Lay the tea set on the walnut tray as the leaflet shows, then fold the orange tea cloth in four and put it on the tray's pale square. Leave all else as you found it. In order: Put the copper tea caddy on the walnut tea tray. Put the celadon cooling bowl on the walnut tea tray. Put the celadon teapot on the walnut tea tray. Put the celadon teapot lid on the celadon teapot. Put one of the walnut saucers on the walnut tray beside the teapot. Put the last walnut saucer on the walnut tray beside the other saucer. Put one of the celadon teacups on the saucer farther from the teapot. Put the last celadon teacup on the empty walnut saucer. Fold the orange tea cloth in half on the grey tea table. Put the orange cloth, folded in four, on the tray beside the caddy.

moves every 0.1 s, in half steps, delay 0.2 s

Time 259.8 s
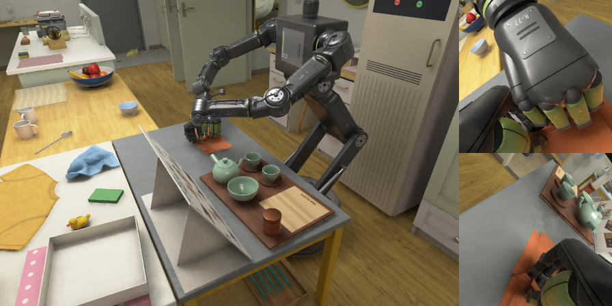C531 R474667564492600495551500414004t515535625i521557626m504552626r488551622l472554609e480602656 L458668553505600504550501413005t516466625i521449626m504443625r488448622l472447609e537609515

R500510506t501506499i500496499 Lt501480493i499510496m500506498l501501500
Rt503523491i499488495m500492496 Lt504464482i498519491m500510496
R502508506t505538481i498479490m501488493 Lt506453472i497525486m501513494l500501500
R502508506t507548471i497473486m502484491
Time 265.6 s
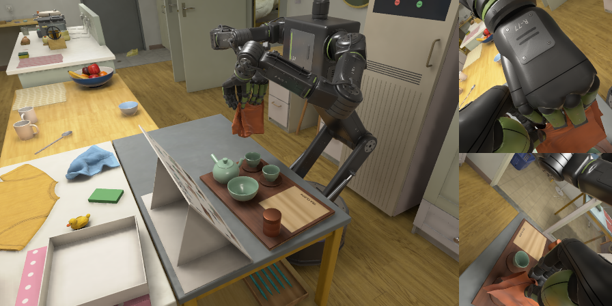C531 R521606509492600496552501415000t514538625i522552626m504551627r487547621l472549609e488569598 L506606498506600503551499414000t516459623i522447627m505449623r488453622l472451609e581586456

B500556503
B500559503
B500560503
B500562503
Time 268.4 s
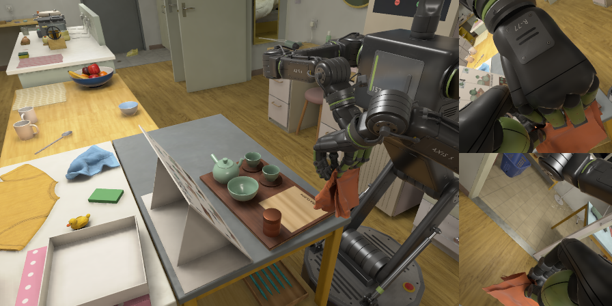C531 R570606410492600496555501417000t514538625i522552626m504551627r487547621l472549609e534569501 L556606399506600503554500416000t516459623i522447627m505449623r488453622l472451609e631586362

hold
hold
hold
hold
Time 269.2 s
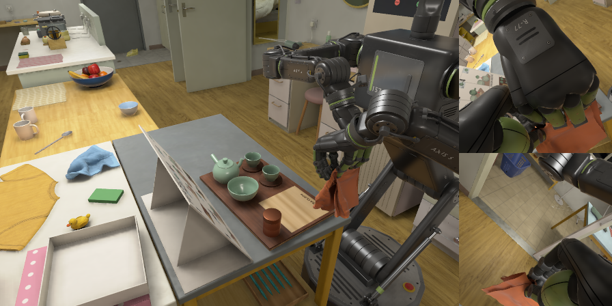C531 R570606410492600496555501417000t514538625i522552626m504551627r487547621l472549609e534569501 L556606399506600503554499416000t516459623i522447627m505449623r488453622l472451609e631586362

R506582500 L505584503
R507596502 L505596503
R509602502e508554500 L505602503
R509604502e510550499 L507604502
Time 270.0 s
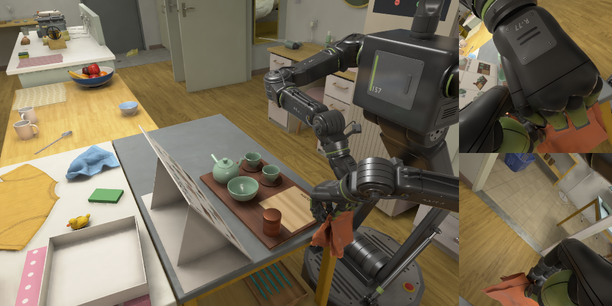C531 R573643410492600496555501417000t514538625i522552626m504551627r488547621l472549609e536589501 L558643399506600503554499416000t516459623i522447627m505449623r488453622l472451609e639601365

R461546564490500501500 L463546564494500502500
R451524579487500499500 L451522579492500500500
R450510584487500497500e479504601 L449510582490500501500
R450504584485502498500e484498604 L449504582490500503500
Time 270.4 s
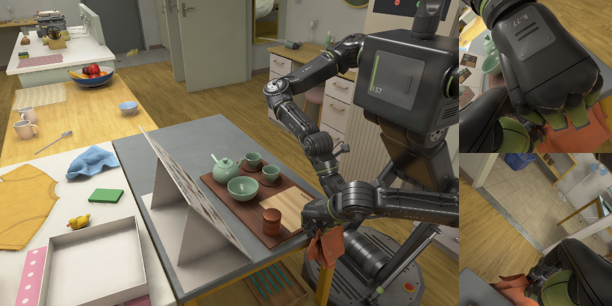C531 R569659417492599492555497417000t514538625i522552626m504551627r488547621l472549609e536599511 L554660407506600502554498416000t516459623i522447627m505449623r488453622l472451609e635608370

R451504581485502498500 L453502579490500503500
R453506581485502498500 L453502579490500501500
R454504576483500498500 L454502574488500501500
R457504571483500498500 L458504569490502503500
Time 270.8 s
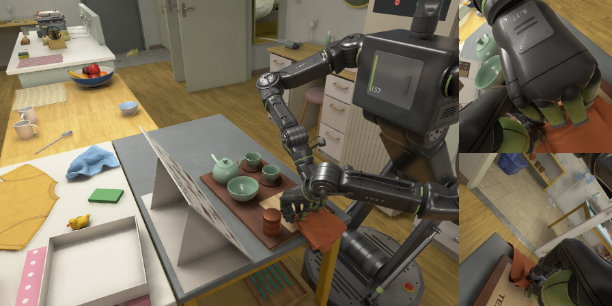C531 R558661435494598481554487417000t514538625i522552626m504551627r488547621l472549609e533600534 L543662424506600495554492416000t516459623i522447627m505449623r488453622l472451609e621611378

R461502562485502498500 L463502562492502502500
R471504547491502498500 L471502547494500502500
R480502534496500499500 L480500532
R490500517 L492500517499500502500
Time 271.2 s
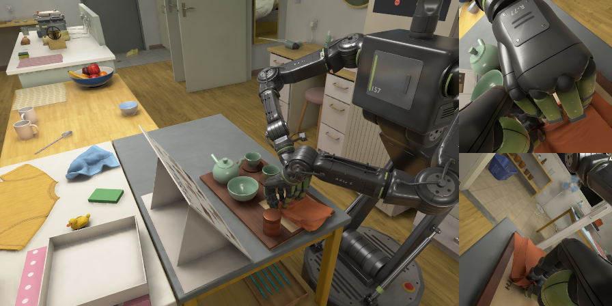C531 R548662449495595469553476419000t514538625i522552626m504551627r487547621l472549609e536601554 L533663439505599487553487416000t516459623i522447627m505449623r488453622l472451609e608612389

hold
hold
R502498499 L501498498500500500500
L502498499
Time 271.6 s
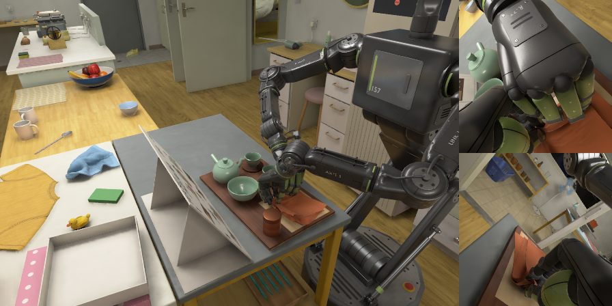C531 R545663454496594467553474419000t514538625i522552626m504551627r487547621l472549609e538602559 L530663444504599485554485417000t516459623i522447627m505449623r488453622l472451609e604611392

hold
hold
R503498497
hold
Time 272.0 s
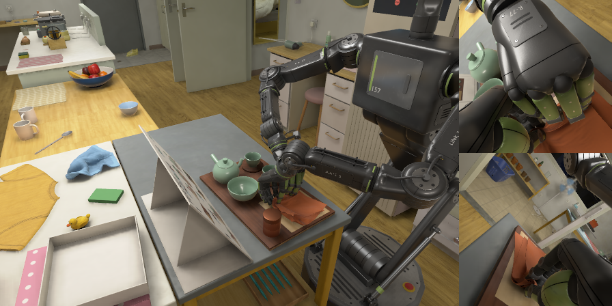C531 R545663454496594467553474419000t514538625i522552626m504551627r487547621l472549609e538601559 L530663444504599485554485417000t516459623i522447627m505449623r488453622l472451609e604611392

hold
hold
L508498492
L512496484
L516496481
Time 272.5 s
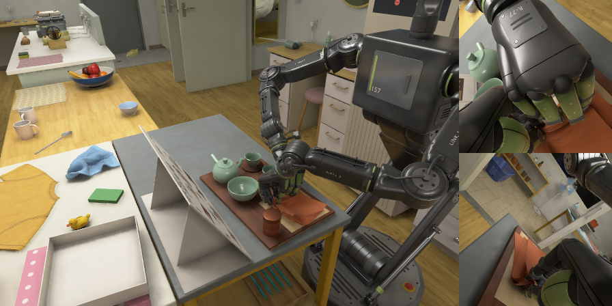C531 R545663454496594467553474419000t514538625i522552626m504551627r488547621l472549609e538601559 L530663444504599485554485417000t516459623i522447627m505449623r488453622l472451609e604611392

L514496482
Li496530485
hold
hold
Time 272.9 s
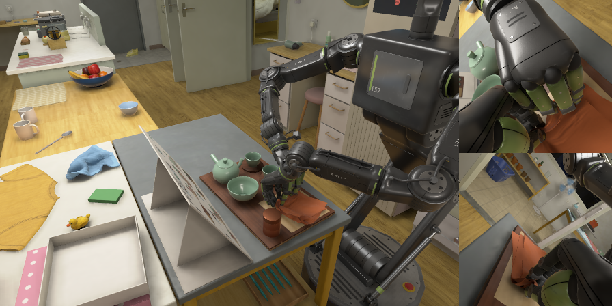C531 R545663454496594467553474419000t514538625i522552626m504551627r487549622l472549609e538602559 L533662441504599486554486417000t516458623i522446627m505448623r488453622l472451609e607612389

hold
R502500501 L501504498
R502502501 L501508496
R502504501 L501508496
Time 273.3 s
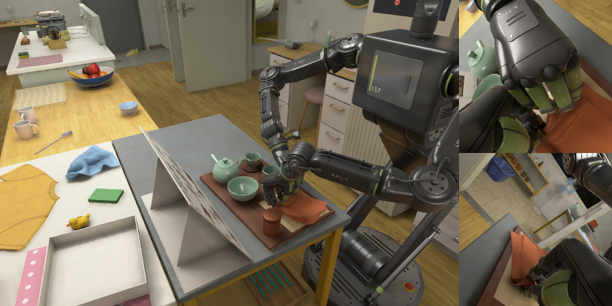C531 R545663454496594467553474419000t514538625i522552626m504551627r487549622l472549609e538602559 L533662441504599486554486417000t516458623i522447627m505448623r488453622l472451609e607612389

L499506498
hold
hold
hold
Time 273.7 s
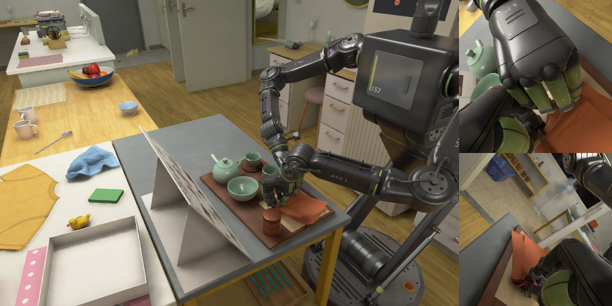C531 R545663453496594467553474419000t514538625i522552626m504551627r487549622l472549609e538602559 L533664441504599486554486417000t516458623i522447627m505448623r488453622l472451609e607612390

L501506496
R504502501 L499508496
L498508501
R504502499 L495506503
L493506506
L494506508
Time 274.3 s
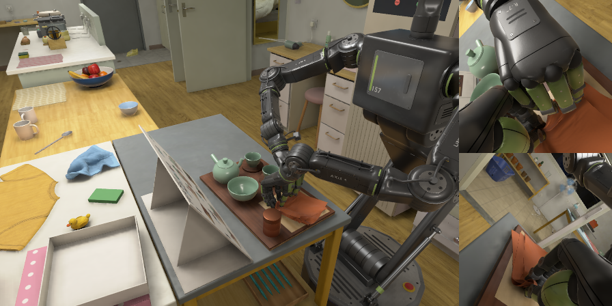C531 R545663453496594467553474419000t514538625i522552626m504551627r487549622l472549609e538602559 L532664441504599486554486417000t516458623i522447627m505448623r488453622l472451609e607612390

L496506509
R504502499 L498506507
hold
hold
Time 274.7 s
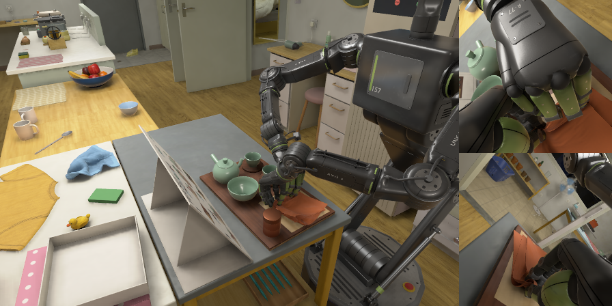C531 R545663453496594467553474419000t514538625i522552626m504551627r487547622l472549609e538602558 L531664443504599486554486417000t516458623i522447627m505448623r488453622l472451609e605612392

hold
R504500501t507544475i497476488m501485491r500501500l500502500 Lt504464479i496526487m500506497r500499500l500498500
R504498501t504526488i498489494m500496495r500507500l498507501 L502504501t502480491i498513494m500500499r500493500l499493500
R504498499t501502498i499505499m500507498r500511500l500513500 L502502501t499502499i499496499m499492501r500490500l499488500
R504494499t501494500i500513501m500511499r500515501l501511500 L502500499t499511501i500491500m499490502r500486501l500488500
R505484497504500501500t501491500i500509499m500510499r500509500l501509500 L503490497502500499500t499513502i499488500m499490503r500491500
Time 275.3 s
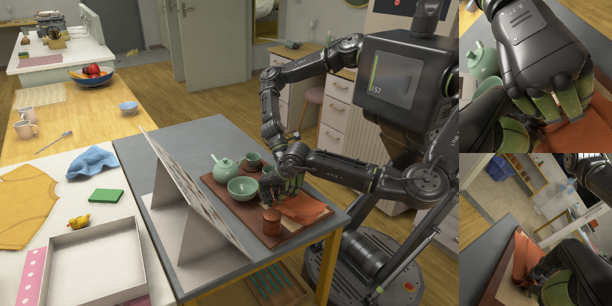C531 R546663453496594467553474419000t514539625i521554626m504553626r487551621l471553610e538602558 L531664443504599485554486417000t516458623i522446627m505447623r488449622l472447609e605612392

R507476496509500502500t500491501r500505500l500505500e484472488 L505478497504500499500i499490499m500495501r500494500l501494500
R511476495513500503500t500496500i500500499m500502500 L507476496508500500500t500504501i499496499
R511480495518498504500 L507482496510500499500t500500499i500502500m500501500l500498500
R511486495519498503500t500501500 L507486496512500499500t500499500i500503500
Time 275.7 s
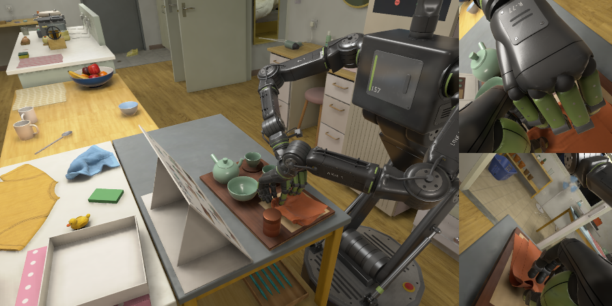C531 R546660453495596471553478418017t515531624i521563625m504563625r487562622l472564610e536599557 L531661443505599487554487417019t515470625i521435625m504437625r488438622l472436609e605611391

R512486497519500503500m500499500 L505486497512500499500t500499500
R512486497519500501500 L505486497512498499500
R510486497517498502500 L505486495512498499500
R510488497515498502500 L507490496510500499500
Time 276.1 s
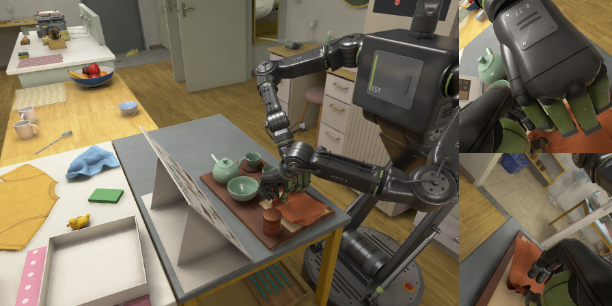C531 R548657453493599487554492416016t515531625i521562625m504563625r487563622l472565610e532593550 L532658442506600497554495416016t515469625i521438625m504438626r488437622l472435609e608612389

R508492498513500503500 L506494498506500500500
R503508503 L501508504504500499500
R496522509 L496522509
R493528512 L495528514
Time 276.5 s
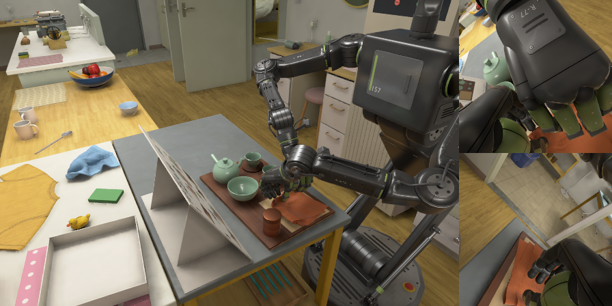C531 R550656453492600496555501416016t515532625i521562625m504562625r487563622l472565610e531591546 L533657442506600503554499416016t515469625i521438625m504438626r488437622l472435609e609612388

R495528512 L495526512
R498524509 L496524507
R500520506 L497518505
R501510502 L501510504
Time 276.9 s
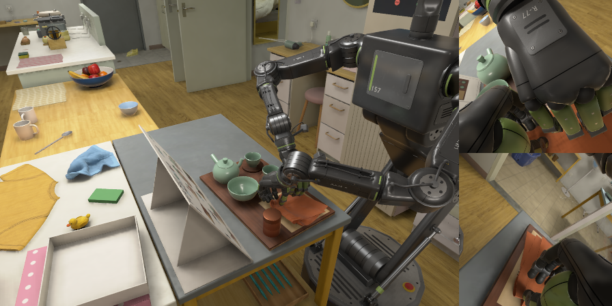C531 R548662455492600496555501416016t515532625i521562625m504562625r487563622l472565610e532593548 L531663444507600503554499416016t515469625i521438625m504438626r488437622l472435609e608614391

R500500500 L502506501
R502486499 L504490499
R503464497e491478498 L505470495e500486484
R507438496 L508440492e500474475
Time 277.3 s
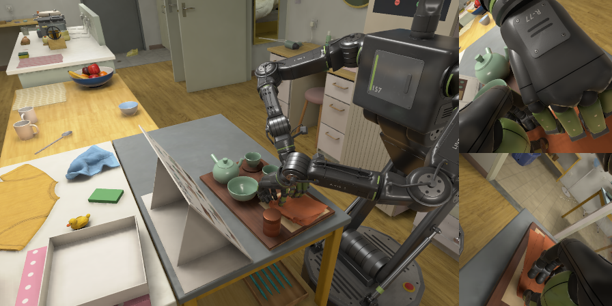C531 R548664456492600496555501416016t515532624i521562625m504562625r487563622l472565610e532594548 L531664445507600503554499416017t515470625i521438625m504438626r488437622l472435609e607615393

R514420498 L514420490
R521410501 L523410484
R527410507 L527410478
R530418513 L530418473
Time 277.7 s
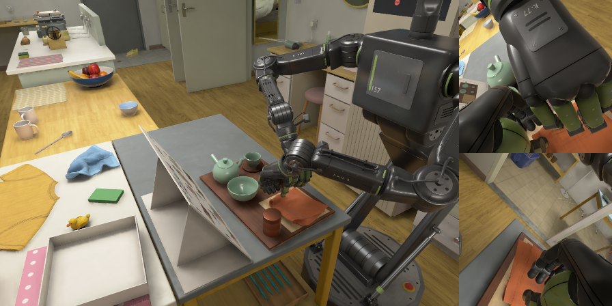C531 R549650455492600495555501416016t515532624i521562625m504562625r487563622l472565610e530588549 L533651443507600503554499416016t515469625i521438625m504438626r488437622l472435609e608610388

R531430515 L533428475
R524450514 L528448480
R519464509 L519464487
R509482504 L509482494
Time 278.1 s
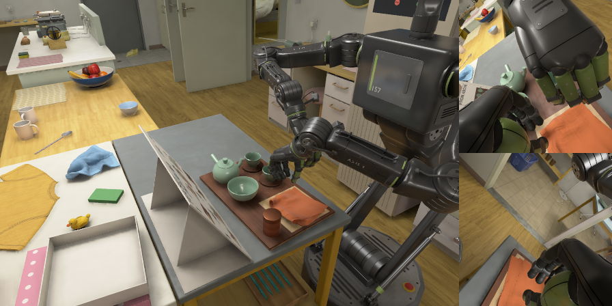C531 R555634458492600495555501416016t515532624i521562625m504562625r487563622l472565610e530580552 L539634437506600503554499416016t515469625i521438625m504438626r488437622l472435609e611604381

hold
hold
L502498499
R504498501500498500500
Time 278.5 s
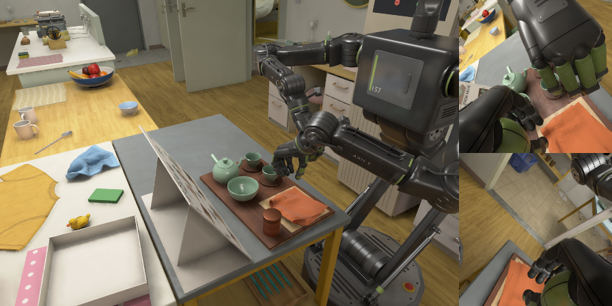C531 R557631458492600496555501416016t515532624i521562625m504562625r487563622l472565610e529578552 L540632436507600503554499416016t515469625i521438625m504438626r488437622l472435609e612602379

hold
hold
L504498499
hold
hold
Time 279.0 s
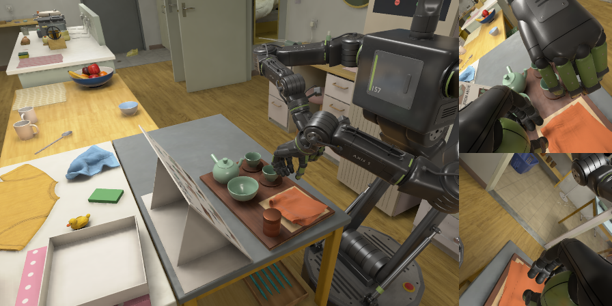C531 R557631459492600495555501417016t515532624i521562625m504562625r487563622l472565610e529578552 L541631436507600503554499416016t515469625i521438625m504438626r488437622l472435609e612602379

hold
R501502498500508500500e499494496 L505502497501500502500
R502506491499516498500 L508506492
R505510486499522496500 L512510484502500501500
R506512482499528496500 L516514481503500503500
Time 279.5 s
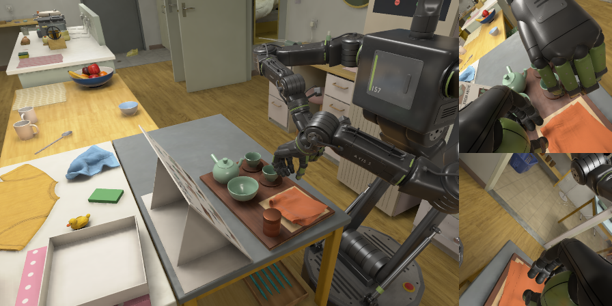C531 R557631458492600496552501415016t515532624i521562625m504562625r487563622l472565610e529578552 L541632435506600503554499416016t515469625i521438625m504438626r488437622l472435609e613603378

R505516480499534498500 L517518479503500503500
R505518480497538497500 L517518479505500503500
R505518480497538497500 L519518476505500503500
R505518478497536497500 L519518478505500503500
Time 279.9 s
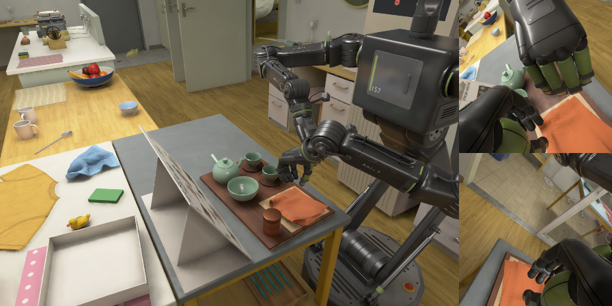C531 R557634455494600497535499406016t515532624i521562625m504562625r487563622l472565610e529580550 L543635432505600505554502416016t515469625i521438625m504438626r488437622l472435609e618605376

R505518478499536496500 L519520476503500503500
R503518481499538496500 L519518476503500503500
R503518481497538497500 L517518479505500503500
R503518479497538497500 L517518479505500503500
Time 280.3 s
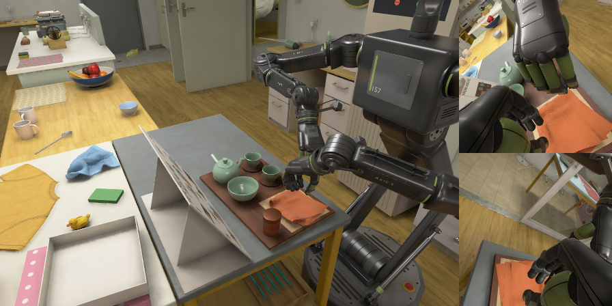C531 R558639450496600497508497400016t515532624i521562625m504562625r487563622l472565610e529586546 L547639427502600508554506416016t515469625i521438625m504438626r488437622l472435609e625607374

R505518480499538496500 L517520479503500503500
R503520481499536496500 L519522478503500503500
R499534482499530498500e511534472 L516534481e526506495
R496550485499524498500e513536478 L511550487502500501500e519512501
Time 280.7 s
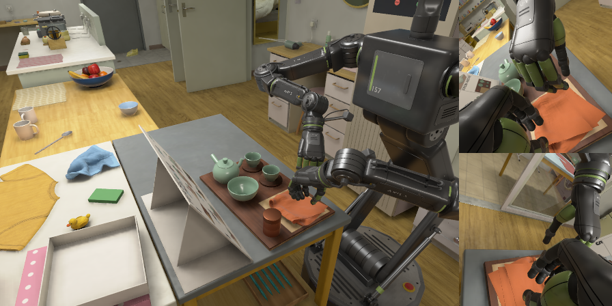C531 R558643445498600497476496403016t515532624i521562625m504562625r487563622l472565610e532597539 L551645421500599512554510416016t515469625i521438625m504438626r488437622l472435609e633610372

R493562489e516536490 L507560494
R492564494498504501500e516534498 L504564499
R493552496 L501552502
R498538499 L501540502
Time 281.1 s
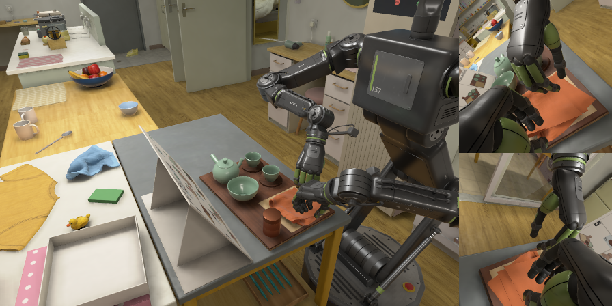C531 R557653442499600497463497407016t515532624i521562625m504562625r487563622l472565610e534602536 L553654418499599514554512417016t515469625i521438625m504438626r488437622l472435609e636612372

R500526500500500500500 L501526502
R501520502 L501520502
R500510500 L502510501
hold
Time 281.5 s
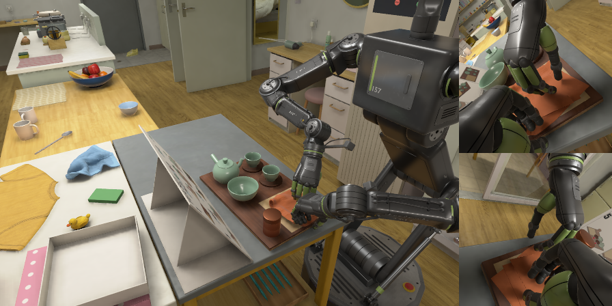C531 R556663441499600496462496407016t515532624i521562625m504562625r487563622l472565610e536608536 L553664419499599514554512417016t515469625i521438625m504438626r488437622l472435609e636616375

Lm500499501
Rt501499500 L502504499
R501502502 Lm500498501
R501502504498500501500 L502504499
R501500504496500501500
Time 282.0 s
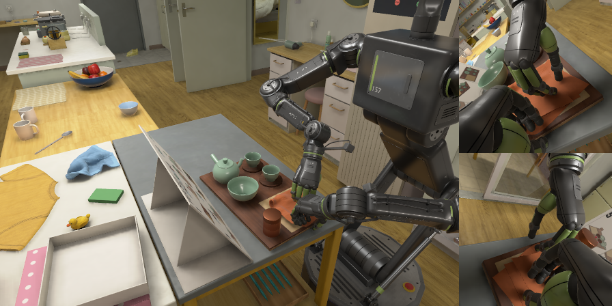C531 R556664441499600496462496407016t515531624i521562625m504562625r487563622l472565610e537608536 L553665419498599514554512417015t515469625i521438625m504439625r488437622l472435609e637616375

R502500508496498501500 L498504499499502498500m500498501
R503502510498494501500 L495504495499504498500
R504502514500494500500 L492504494500506500500
R504500514500494500500 L490504494500506500500m500497502
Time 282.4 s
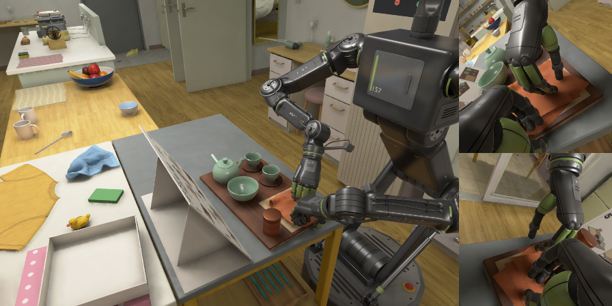C531 R556664441498600494464494407015t515533624i521562625m504562625r487563622l472565610e537608537 L552665418499599514553512416015t515469625i521438625m504439624r488437622l472435609e636616375

R504500514500494500500t500496501 L490502494498506499500
R503500512500494500500 L493502496498504499500m500497503
Lm500497503
Rt499496501
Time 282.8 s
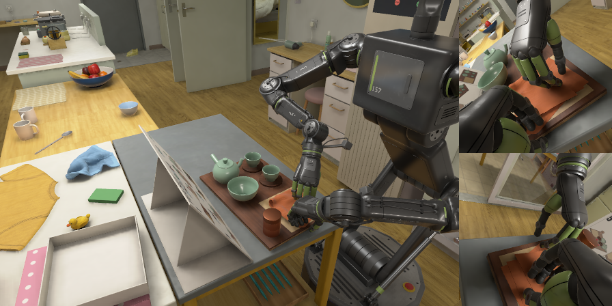C531 R557664443498600494468494406014t516533624i521562625m504562625r487563622l472565610e536607540 L550665417499599514549512414016t515469625i521438625m504438625r488437622l472435609e633616376

Rt499495501
Lm499496502
R501502502502500499500
R501502502508500498500 Lm499496502
R501502502512500497500 Lm499496502
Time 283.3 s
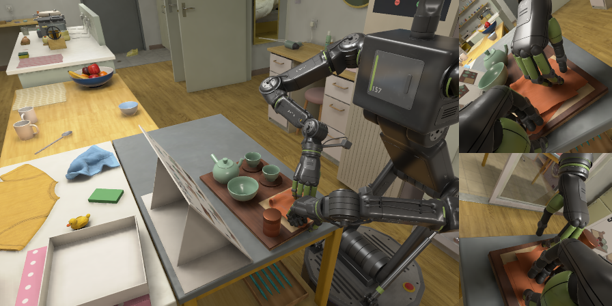C531 R557664444498600494469494405015t515532624i521562625m504562625r487563622l472565610e536607541 L550665417499599514549512413015t515469625i521438625m504438625r488437622l472435609e632616376

R503500505 Lm499495502
R506500507t499496501
R506500509
R506500509 Lm500496502
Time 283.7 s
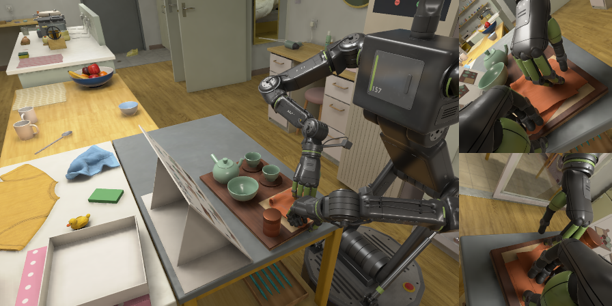C531 R557664444500600499469499405017t515530624i521562625m504562625r487563622l472565610e535605538 L550665417499599514549513413016t515469625i521438625m504438625r488437622l472435609e632616376

R506500507t500498501
R503496505 L502502499
R503480503t500499500 L502484499
R501458502500500500500t500501500e486472495 L502462501
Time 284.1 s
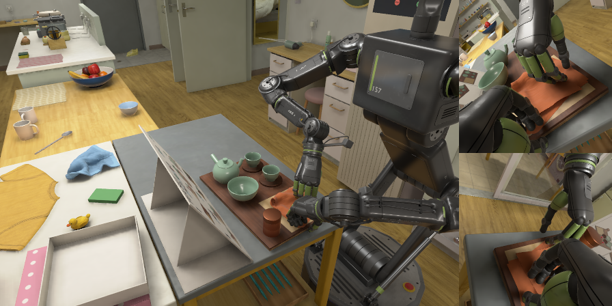C531 R558664446500600499469499405018t514529625i521562625m504562625r487563622l472565610e536606539 L549665417499599514549512414016t515469625i521438625m504438625r488437622l472435609e632616376

R501432502t501503499 L501434504m500500499
R502416506 L501416504m500503499
R498412517500496500500 L498412509498496499500m500503499
R491416529502494499500 L491420515495488497500m500502499
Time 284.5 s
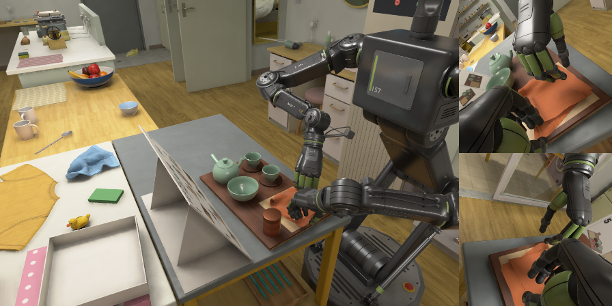C531 R558654446500600499469500405017t515530625i521562625m504562625r487563622l472565610e533601539 L549655417499599513549512414017t515469625i521438625m504435626r488437622l472435609e632613374

R485424543502492499500 L482430525491482498500m500501499
R480434557502490499500 L477438531489478497500
R480442563502488499500e502442572 L478446533489476497500
R479446561502488499500 L478452533489476497500
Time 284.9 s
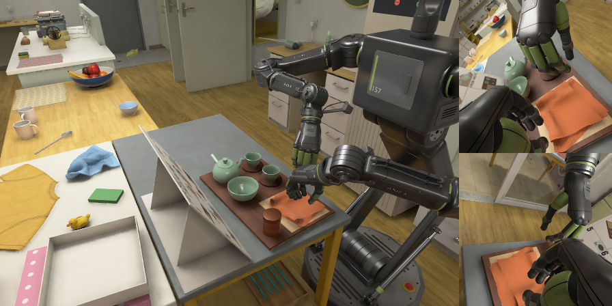C531 R555635455500600501474501403016t515531624i521562625m504562625r487563622l472565610e530587549 L546637421500600507559506420016t515469625i521438625m504437625r488437622l472435609e627606372

R484456550502490499500 L482462527491480498500
R490470534502494499500 L488472518493486498500
R496484516 L496486507496492499500
L500494500
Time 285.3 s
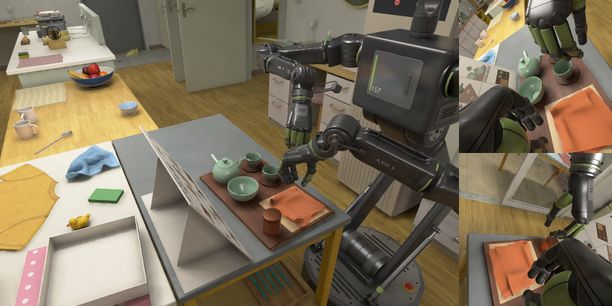C531 R552626465500600501481501402016t515531624i521562625m504562625r487563622l472565610e532580560 L542630426501600501570500428016t515469625i521438625m504437625r488437622l472435609e621602373

hold
hold
R502490506500502500500t500494500i500506500m500506500r500506500l501507500 L512488497500496500500t500506500i500494500m500494500r500494500l500494500
R499480513500504500500t500482500i500518500m500517500r500514500l500517500 L523478492500488500500t500518500i500482500m500483500r500482500l500485500
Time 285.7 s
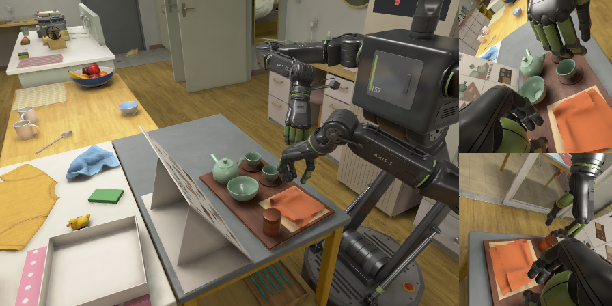C531 R551625466500600502481502402016t515531624i521562625m504562625r487563622l472565610e532578562 L542629426501600500571499430016t515469625i521438625m504437625r488437622l472435609e620601373

R499470519500508500500t500471500i500529500m500529500r500529500l499526499 L532466487500482500500t500529500i500471501m500473501r500475500l499474499
R500466523500510500500t500474500i500525500m500524500r500525500l499523497 L540460485500480500500t500526500i500474500r500479500l499477498e529478476
R496464526500510500500m500516500l501514497 L543456482500476500500m500484499r500484499l501486497
R496462526500510500500r500506499l501505498 L542456480500476500500m500493499l501494498
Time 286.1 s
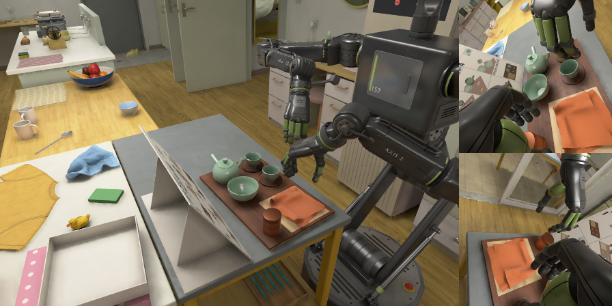C531 R551620470501600502476502403068t515506625i521589626m504588626r487588622l471591609e534575566 L548622424501600500579499439067t515494625i521411626m504413626r487413622l471410609e625599369

R496462524500512500500 L540456481500476500500
R496462524502512499500i500501500 L542456480499476498500l500498499
R498464525502510499500r500501500 L541456483499476498500
R498466523500510500500 L538460486500478500500
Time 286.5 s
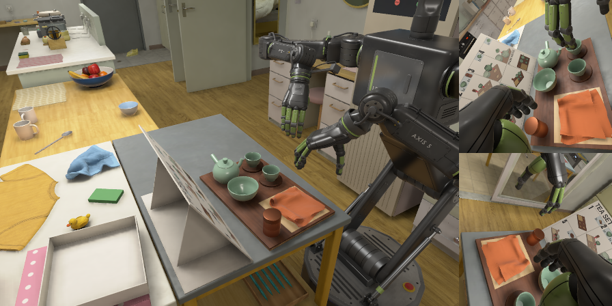C531 R550613474501600502469502405080t515499625i521594625m504594626r487594621l472595607e535572570 L555614420501600500588500453080t515501625i521406625m504406625r487405621l472405607e630595365

R499472519500508500500 L530470488500482500500
R499480513 L522478490499488498500
R500490506501502502500 L513486494
hold
